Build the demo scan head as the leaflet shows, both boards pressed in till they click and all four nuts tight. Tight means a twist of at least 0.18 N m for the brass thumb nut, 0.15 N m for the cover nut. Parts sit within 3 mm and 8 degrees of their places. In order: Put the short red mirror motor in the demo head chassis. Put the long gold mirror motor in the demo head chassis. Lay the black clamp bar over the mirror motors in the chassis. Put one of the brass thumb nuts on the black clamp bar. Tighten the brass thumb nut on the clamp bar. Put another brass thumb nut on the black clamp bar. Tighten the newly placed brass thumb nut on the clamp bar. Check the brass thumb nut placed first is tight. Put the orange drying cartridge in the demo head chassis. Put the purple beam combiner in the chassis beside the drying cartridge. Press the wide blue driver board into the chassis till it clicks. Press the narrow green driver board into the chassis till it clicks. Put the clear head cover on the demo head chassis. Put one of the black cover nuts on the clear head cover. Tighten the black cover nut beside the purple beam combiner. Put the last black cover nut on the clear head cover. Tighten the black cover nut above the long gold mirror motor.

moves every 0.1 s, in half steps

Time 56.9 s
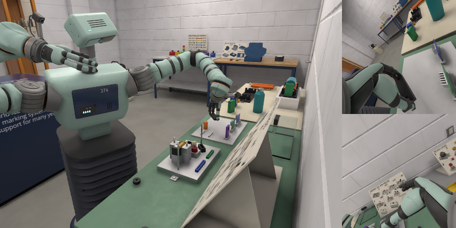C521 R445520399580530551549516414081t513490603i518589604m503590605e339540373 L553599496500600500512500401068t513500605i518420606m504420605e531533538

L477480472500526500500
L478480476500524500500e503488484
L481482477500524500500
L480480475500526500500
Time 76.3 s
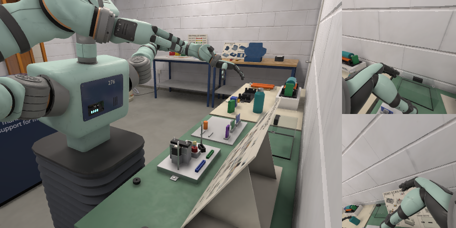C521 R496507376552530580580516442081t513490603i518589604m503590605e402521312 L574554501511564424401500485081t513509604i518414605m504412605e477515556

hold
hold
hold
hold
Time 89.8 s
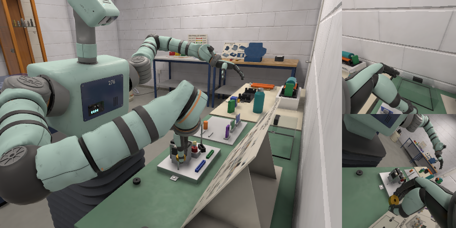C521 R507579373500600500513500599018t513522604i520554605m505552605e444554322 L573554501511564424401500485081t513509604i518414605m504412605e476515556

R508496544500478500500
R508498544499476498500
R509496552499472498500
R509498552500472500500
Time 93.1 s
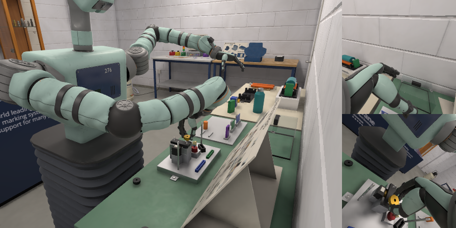C521 R514589421500600500432500573018t513522604i520554605m505552605e472549366 L573543501511564424401500485081t513509604i518414605m504412605e476504557

Re488480519 L499462498e507458502
Re490482519 L499464498e507462502
Re492482518 L497468499e504466500
R496496500e495484515 L497474497e504472500
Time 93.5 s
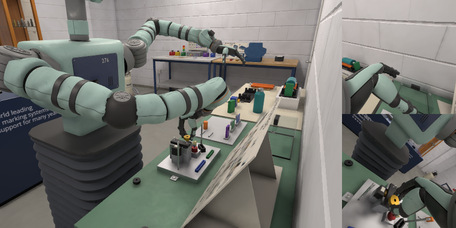C521 R514589421499600500432500573018t513522604i520554605m505552605e470545370 L573537501511564424401500485081t513509604i518414605m504412605e477495557

Re495488510 L497480497e504480500
R497496499 L497488499e504488499
hold
hold
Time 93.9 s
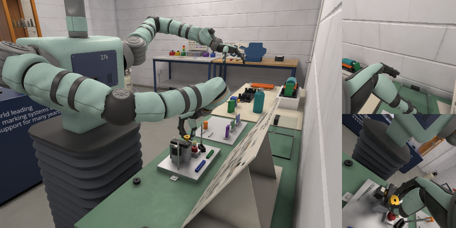C521 R514589421500600500432500573018t513522604i520554605m505552605e469544371 L573535501511564424401500485081t513509604i518414605m504412605e478492557

hold
hold
hold
R494496502
R495498504501498497500
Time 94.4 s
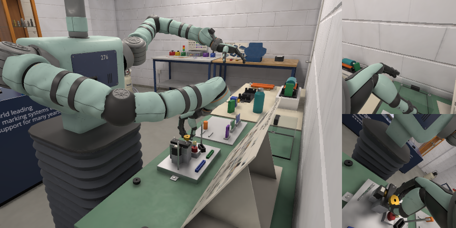C521 R514589421500600500432500573018t513522604i520554605m505552605e469544371 L573535501511564424401500485081t513509604i518414605m504412605e477492557

hold
hold
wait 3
R496498500
R496500500499502503500
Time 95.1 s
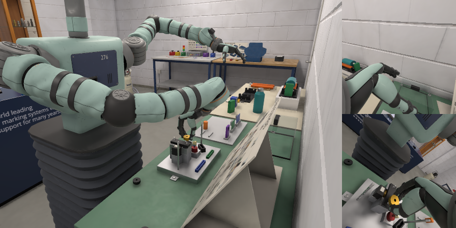C521 R514589422501600500431500572018t513522604i520554605m505552605e469544371 L573535501511564424401500485081t513509604i518414605m504412605e477492557

R496500500
R497500499
R497502499
hold
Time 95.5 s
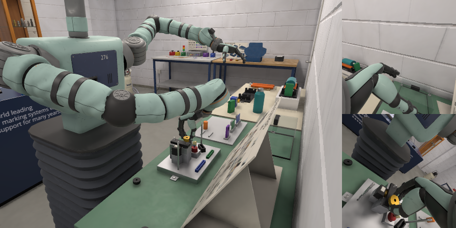C521 R514590422499600500432500573018t513522604i520554605m505552605e469545372 L573535501511564424401500485081t513509604i518414605m504412605e477492557

R497498499
R498498501
hold
R496498501
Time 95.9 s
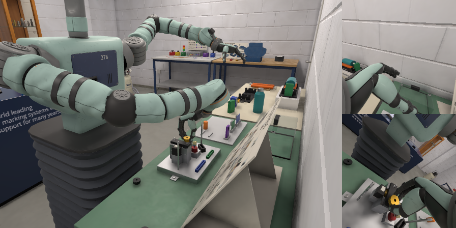C521 R514591422499600500432500573018t513522604i520554605m505552605e469545372 L573535501511564424401500485081t513509604i518414605m504412605e477492557

R494498500t500512497m500498500
R493498498
R497498497
R497500499
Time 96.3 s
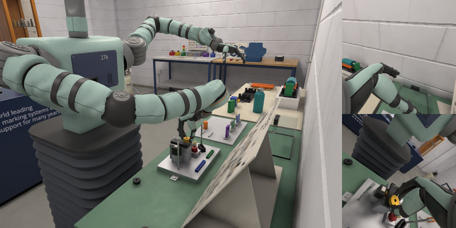C521 R514591422499600500432500573018t511522604i520553605m505553606e469545372 L573535501511564424401500485081t513509604i518414605m504412605e477492557

hold
R497500499
Rt503511497
hold
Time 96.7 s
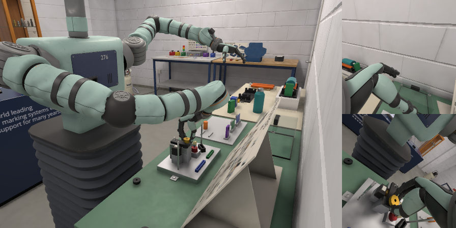C521 R514592422499600500432500573018t511522604i520553605m505553606e469545372 L573535501511564424401500485081t513509604i518414605m504412605e477492557

hold
hold
hold
Re503490501
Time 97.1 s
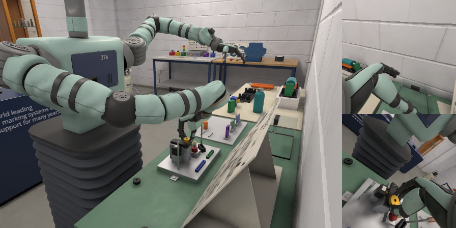C521 R514592422499600500432500573018t512522604i520554605m505553606e469545372 L573535501511564424401500485081t513509604i518414605m504412605e477492557

Re507476495
Re509466495
Re509466497
hold
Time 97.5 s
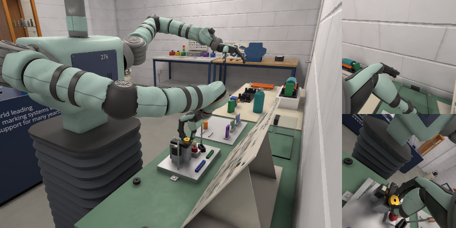C521 R514592422499600500431500573019t512522604i520554605m505552606e470539370 L574535501511564424401500485081t513509604i518414605m504412605e477492557

R496498500499504498500
R497498499499540498500
R497496497500582500500e470508419
R496496495500602500500
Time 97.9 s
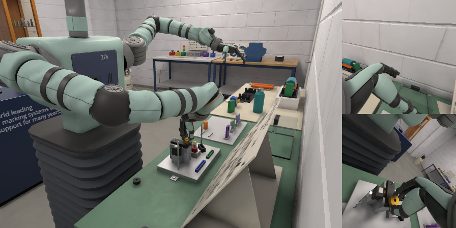C521 R514592421500600499467501594018t511522604i520554605m505552606e467540361 L573535501511564424401500485081t513509604i518414605m504412605e477492557

R495498493502606499500
R493496494501608497500t504511498m500496498
R493498494500608500500
R492498496502604499500
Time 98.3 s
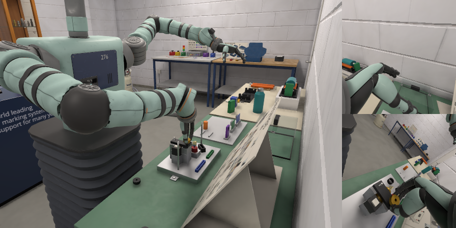C521 R514592421499600498546502589018t511523604i520555606m506554606e460535345 L574535501511564424401500485081t513509604i518414605m504412605e477492557

R489498498502600499500
R489498498502602499500t505509498i498490498m500494498
R489498500500606500500
R492498501499608498500
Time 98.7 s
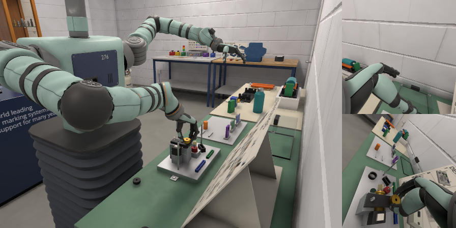C521 R513592421498600500595502530019t514525604i520556606m506555606e460534345 L574535501511564424401500485081t513509604i518414605m504412605e477492557

R493498503499608498500
R494498502499608498500
R497498503497606499500
R497498503496582500500
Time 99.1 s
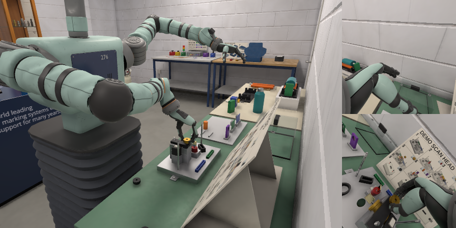C521 R514592421500600501588501453018t514524604i520555606m506554606e468536359 L573535501511564424401500485081t513509604i518414605m504412605e477492557

R496498501497554499500
R496498501498540501500
R496498501498536501500
R495498504498536501500t501509498e518462542
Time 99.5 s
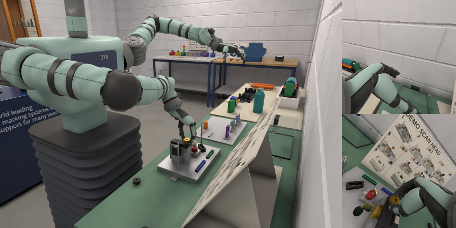C521 R514592421500600501570500428019t514523604i520554606m506554606e471532368 L573535501511564424401500485081t513509604i518414605m504412605e477492557

R495498504499534503500e524388566
R496498501500522500500e518388560
hold
R496496501500502500500
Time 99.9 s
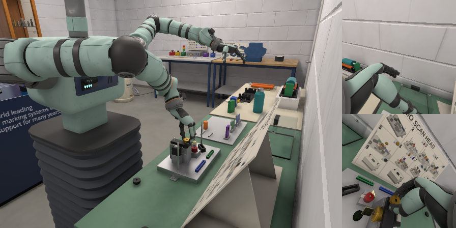C521 R514592421500600500560500420019t514523604i520554606m506554606e475515377 L573535501511564424401500485081t513509604i518414605m504412605e477492557

hold
Rt501507498i499492498m500495498
Rt500503499i500497499m500498499
Rt500499500i500501500m500501500
Ri500502500m500501500
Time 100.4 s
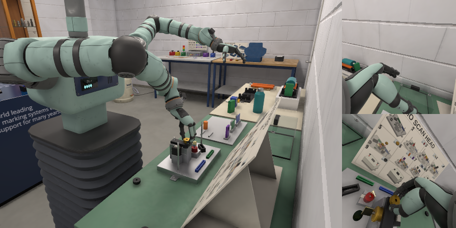C521 R514592421500600501559500419020t513522604i520555606m506555606e475515378 L573535501511564424401500485081t513509604i518414605m504412605e477492557

Rt500498500i499502500m500502500
Rt500497500i499502500m500502500
Rt500495500i499505499m500505499
Rt500494500i500509499m500508499
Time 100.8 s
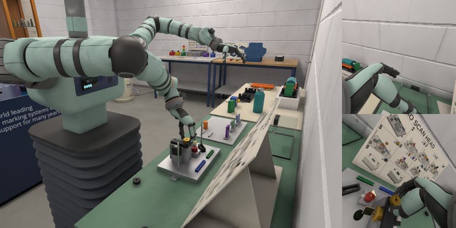C521 R514592421500600500559500420028t513519604i519560606m506559605e475515378 L573535501511564424401500485081t513509604i518414605m504412605e477492557

Rt500496500i500506499
Ri500502500m500503500
R497496499500496500500i500499500
R497498499500462500500m500499500
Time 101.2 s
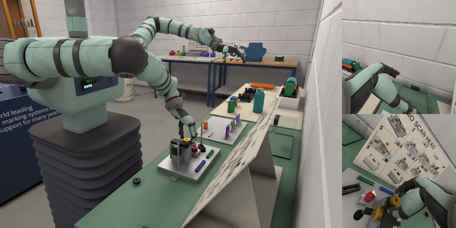C521 R514592421500600500564500423036t513516604i520564606m506564605e475515377 L573535501511564424401500485081t513509604i518414605m504412605e478492557

R496498500500420500500
R493496498500402500500
R494496496502398499500e468526409
R494498496502398499500
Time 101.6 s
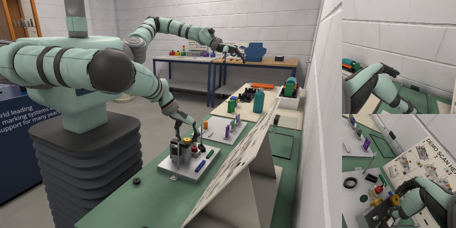C521 R513592421499600500597501476036t513515604i520563606m506564605e470520360 L573535501511564424401500485081t513509604i518414605m504412605e478492557

R497498497502398499500
R499498498502398499500e468492443
R497498499502398499500
R497496499502410499500
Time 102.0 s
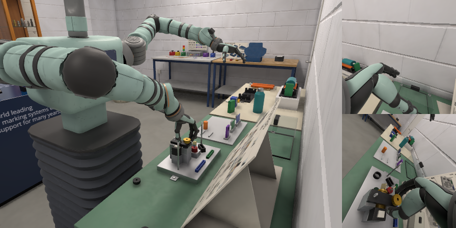C521 R513592421499600498581501558036t513515604i520563606m506564605e463519347 L573534501511564424401500485081t513509604i518414605m504412605e478492557

R499494498503428501500e504442511
R503494497503436501500e507466514
R506494498502430499500e497550491
R502496499502420499500
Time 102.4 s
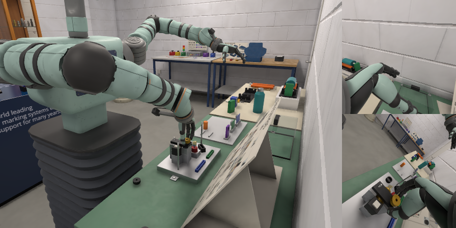C521 R514592420499600498540502591036t513515604i520563606m506564605e463517347 L573535502511564424401500485081t513509604i518414605m504412605e478492557

R499496496502410499500
R499498498502402499500
R499498503500398500500
R498496505500398500500
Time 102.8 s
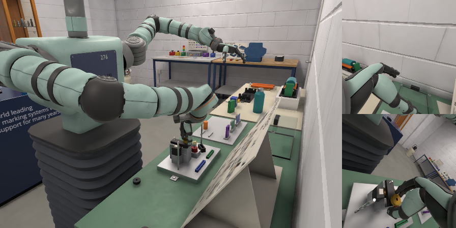C521 R514592420500600500467500595036t513515604i520563606m506564605e466533355 L573535501511564424401500485081t513509604i518414605m504412605e477492557

R498496505500398500500
R497498503497396499500
R496498501497416499500
R496496501497458499500
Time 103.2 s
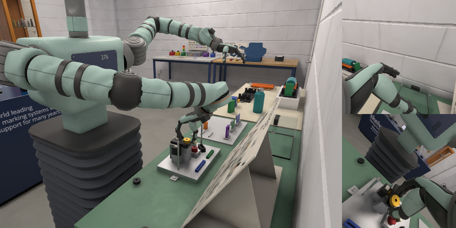C521 R514592421499600502416499554036t513515604i520563606m506564605e473535375 L574535502511564424401500485081t513509604i518414605m504412605e477492557

hold
hold
hold
hold
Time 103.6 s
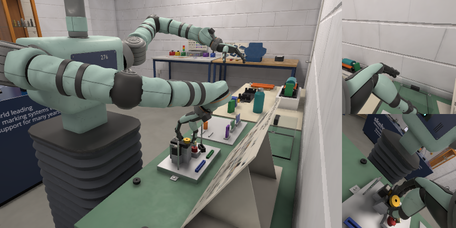C521 R514592421500600501415500553036t513515604i520563606m506564605e473534377 L573535501511564424401500485081t513509604i518414605m504412605e477492557

hold
Rt500505500i500495500m500495500
hold
Ri500494500m500495500
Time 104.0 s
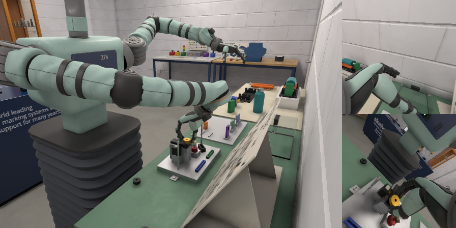C521 R514592421500600500415500553028t513519604i520559606m506559605e473534377 L573535501511564424401500485081t513509604i518414605m504412605e477492557

Rt499504500i500494500m500495500
Rt499504500i500494500m500495500
Rt500504500i500494500m500495500
Rt500499500i500499499m500495500
Rt500502499i500497499m500499499
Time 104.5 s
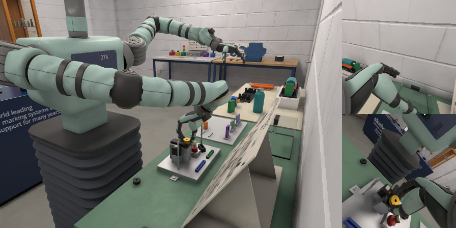C521 R514592421500600500415500553021t513521605i520555606m506554606e473534377 L573535501511564424401500485081t513509604i518414605m504412605e477492557

Rt500507498i499495498m499498498
Rt501511497i499494498m499497498
R497498499500520500500t501508498i499495499m500497499
R497498497498560501500i499495499e484518440
R498496494498590501500t501508499i499494499
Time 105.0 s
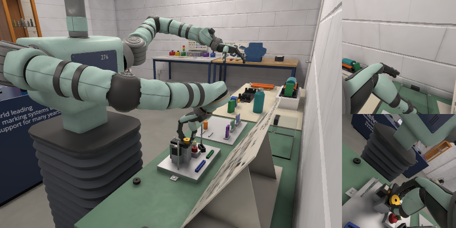C521 R514592421500600499428500570019t512523604i520555606m506554605e471536371 L574535501511564424401500485081t513509604i518414605m504412605e478492557

R498496494499602498500t501509498i499493498m500497499
R495498493499602498500t502509498i499492498m499495498
R496498495500602500500t502509498
R496498495502604499500
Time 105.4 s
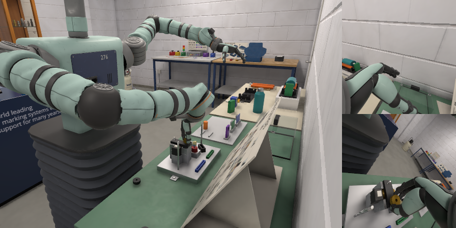C521 R514592421499600497498503600019t512524604i521555606m505555605e463536351 L573534501511564424401500485081t513509604i518414605m504412605e477492557

R494498496502604499500
R492498496502600499500
R493498498502592499500e505444496
R491500499502590499500
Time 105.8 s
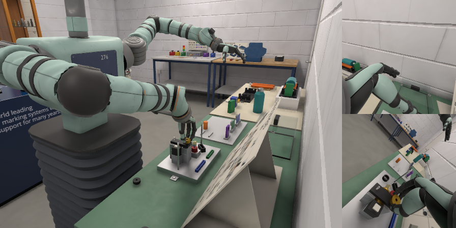C521 R514592421498600499567502574019t512524604i521555606m505555605e461525344 L574535501511564424401500485081t513509604i518414605m504412605e478492557

R492498501500594500500
R494498500500600500500
R494498502499604498500
R494498502499604498500
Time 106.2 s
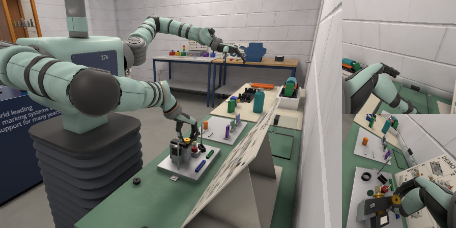C521 R513592421498600501600502509019t512524604i521555606m505556605e465528350 L574535501511564424401500485081t513509604i518414605m504412605e477492557

R497498503497602499500e541492581
R497498503497602499500
R498498501497602499500
R498498501498592501500e530446598
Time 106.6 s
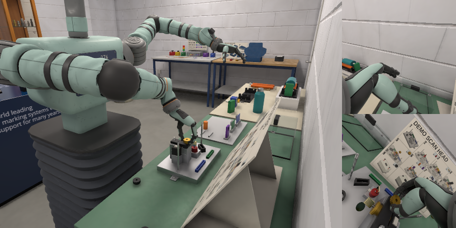C521 R514592421500600502577502437019t512524604i521555606m505555605e472525367 L573535501511564424401500485081t513509604i518414605m504412605e477492557

R498498501498556501500
hold
Rt504509498i498492498
hold
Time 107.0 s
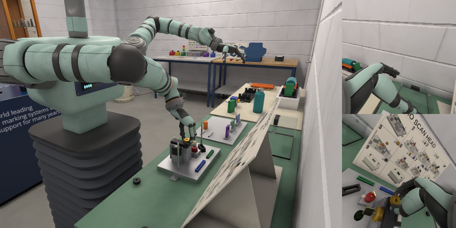C521 R514592421500600502560502420019t512524604i520554606m505555605e474519375 L573535501511564424401500485081t513509604i518414605m504412605e478492557

Rt503506498i499494498m500496499
Rt500502500i500498500m500499500
Rt499500500i500501500m500501500
Rt499499500i500502500m500502500
